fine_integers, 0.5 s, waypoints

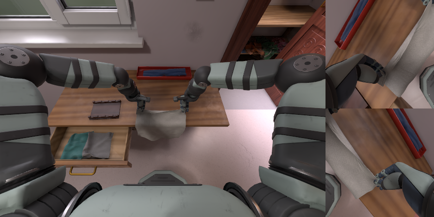R 473 -109 847, -43 0 -90, 90 14 -42, 0, tips 13 41 103, 20 45 106, 2 38 104, -10 38 102. L 475 111 847, -41 0 -91, -90 19 40, 0, tips 13 -40 101, 16 -50 105, 3 -47 104, -11 -45 102. Base. Head 0 57. Camera 125 0 1410, 54 0 -84, 0 -100 0
47253,-10943,84709,-18262,-20955,4095,0,1347,4061,10303,1988,4458,10630,221,3850,10443,-1047,3799,10226,47459,11077,84740,17786,-21481,-3810,0,1336,-3974,10137,1628,-5045,10490,285,-4695,10405,-1072,-4472,10228,0,0,0,-4,9963

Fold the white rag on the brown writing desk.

52884,-10979,84587,-18930,-21736,2947,0,1680,6420,8965,1526,2382,9638,438,3173,10057,-1047,3794,10226,53089,11114,84776,18479,-22280,-2911,0,1622,-5699,9217,1646,-3508,9869,352,-4247,10169,-1074,-4558,10231,0,16,1,-3,9959
